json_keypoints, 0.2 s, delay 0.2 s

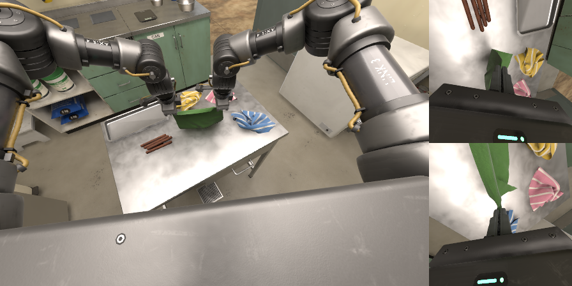R 597 -90 1018, 29 0 -96, 96 0 29, 2. L 597 115 1017, 29 0 -96, 96 0 29, 2. Base. Head -7 60. Camera 116 -8 1535, 49 -6 -87, -12 -99 0
{"right": {"points": [562.2, -89.7, 1132.3, 586.8, -89.7, 1014.3, 608.0, -89.6, 1020.8]}, "left": {"points": [562.2, 115.0, 1132.2, 607.7, 115.1, 1020.6, 586.8, 115.0, 1014.2]}, "base": [0.0, 0.0, 0.000], "head": [-0.122, 1.050]}

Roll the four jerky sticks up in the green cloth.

{"right": {"points": [525.5, -90.5, 1092.6, 541.5, -90.4, 973.1, 565.1, -90.3, 978.7]}, "left": {"points": [525.7, 115.1, 1092.3, 564.8, 115.1, 978.2, 541.7, 115.1, 972.8]}}
